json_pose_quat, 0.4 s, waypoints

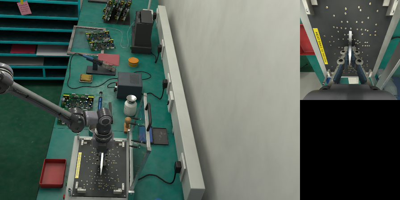R 425 -261 863, 0 0 -100, 70 -72 0, 8. Camera -198 -894 1911, 63 46 -63, 66 -74 13
{"arm": {"position": [0.425, -0.261, 0.863], "rotation": [0.002, 0.926, 0.377, -0.001], "gripper": 0.008}}

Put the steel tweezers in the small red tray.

{"arm": {"position": [0.425, -0.261, 0.873], "rotation": [0.003, 0.926, 0.377, -0.001], "gripper": 0.000}}
